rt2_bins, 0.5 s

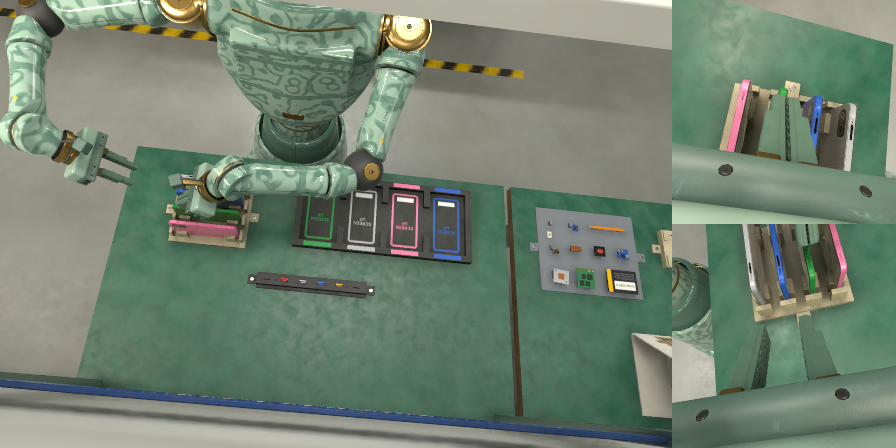R 440 -331 147, -3 71 -71, 100 4 0, 28. L 477 -208 118, 2 -66 -75, -100 -4 0, 1. Base. Camera 862 115 1131, -35 3 -94, -12 99 8

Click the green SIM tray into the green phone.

0 128 128 128 128 128 128 190 128 128 118 128 128 128 255 128 128 128
